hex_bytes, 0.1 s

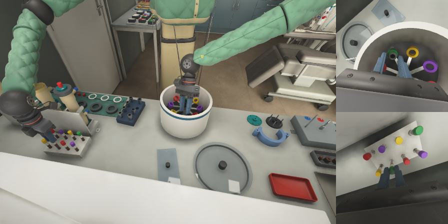R -499 561 378, 0 100 0, 95 0 -32, 15. L 83 522 518, -8 87 -49, -61 35 72, 32. Base. Camera 1429, 0 72 70, 100 -1 0

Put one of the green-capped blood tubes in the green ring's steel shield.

8188336EE7EE7DE7C8FFB80A7677987B57AF78FB63800800800
